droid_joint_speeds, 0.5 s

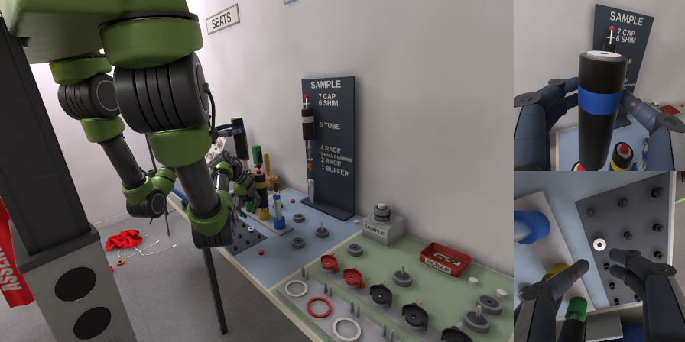R joints -48 18 88 -36 -88 -118, 482 122 95, 0 0 -100, -95 32 0, 24, tips 0 -21 145, 12 20 147, -12 20 147. L joints 29 7 118 95 -97 35, 581 237 400, 87 -50 0, -50 -87 0, 41, tips 0 29 144, 12 -29 145, -12 -29 146. Torso joints 643. Base. Camera -128 -654 624, 62 71 -34, 72 -69 -12

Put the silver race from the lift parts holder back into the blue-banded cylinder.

[0.00, -0.01, -0.02, 0.00, 0.02, 0.02, 0.81, 0.000, 0.000, 0.000, 0.000, 0.000, 0.000, 0.000, 0.000, 0.000, 0.00, 0.00, 0.00, 0.00, 0.00, 0.00, 0.79, 0.000, 0.000, 0.000, 0.000, 0.000, 0.000, 0.000, 0.000, 0.000, 0.000, 0.000, 0.000, 0.000]
